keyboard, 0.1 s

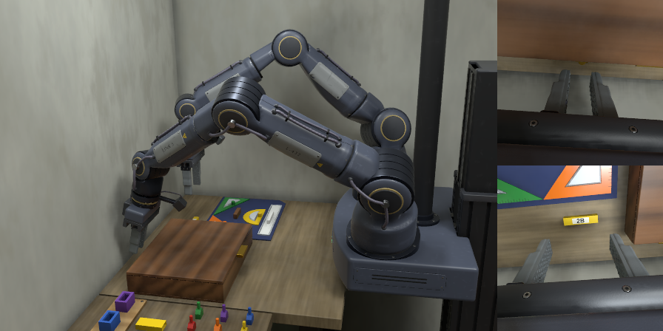R -172 573 1493, 0 100 0, -22 0 -98, 67. L -293 639 1262, -25 97 6, -24 0 -97, 23. Base. Camera 695, -1 33 94, 100 3 0

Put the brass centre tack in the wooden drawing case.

L> f7 w1
